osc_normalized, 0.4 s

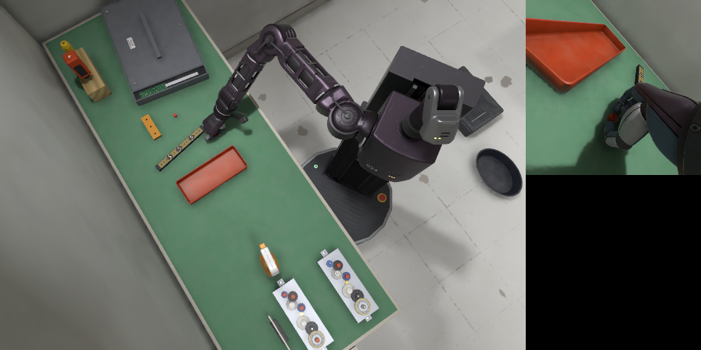R 169 -566 848, 0 0 -100, 91 -41 0, 11, tips 14 23 90, 14 56 92, 6 37 62, -8 34 55, -18 33 50. Base. Camera 545 -176 2234, -22 -12 -97, -45 89 0

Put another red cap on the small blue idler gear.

[-0.001, -0.001, -0.004, 0.000, 0.000, 0.000, 0.87, 0.000, 0.028, 0.005, 0.002, -0.026, 0.003, 0.000, 0.000, 0.000, 0.000, 0.000, 0.000, 0.000, 0.000, 0.000, 0.000, 0.000, 0.000]
